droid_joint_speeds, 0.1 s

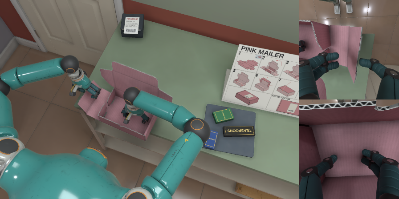R joints 93 40 -82 99 82 -78 -6, 445 -42 19, 0 0 -100, 7 100 0, 60, tips 0 -38 145, 12 39 146, -12 38 146. L joints 72 63 -50 109 85 -90 -36, 460 199 85, -1 -12 -99, 6 99 -12, 43, tips 0 30 128, 12 -30 131, -12 -30 130. Torso joints 448. Base. Camera 10 -302 1232, 41 17 -90, 35 -94 -2

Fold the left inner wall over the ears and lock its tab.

[0.00, 0.00, 0.00, 0.00, 0.00, 0.00, 0.00, 0.54, 0.000, 0.000, 0.000, 0.000, 0.000, 0.000, 0.000, 0.000, 0.000, -0.14, 0.46, 0.22, -0.08, 0.26, -0.02, -0.47, 0.65, 0.000, 0.000, 0.000, 0.000, 0.000, 0.000, 0.000, 0.000, 0.000, 0.000, 0.000, 0.000, 0.00]
